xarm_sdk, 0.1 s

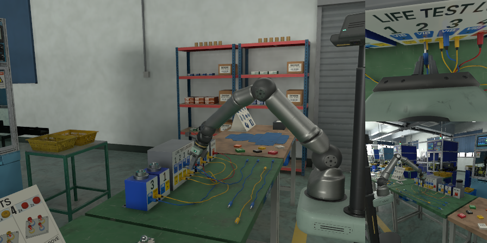R 667 -54 108, 42 0 -91, -1 -100 0, 12. Base. Camera 52 1442 587, 40 -91 -15, -92 -40 -3
arm.set_servo_cartesian([667.0, -54.5, 108.3, -179.8, -24.9, -0.6])
arm.set_gripper_position(93)
base.move(0.0, 0.0, 0.0)

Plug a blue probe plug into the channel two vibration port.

arm.set_servo_cartesian([671.3, -54.3, 108.3, -179.8, -24.9, -0.6])
arm.set_gripper_position(4)
base.move(0.0, -0.1, 0.0)
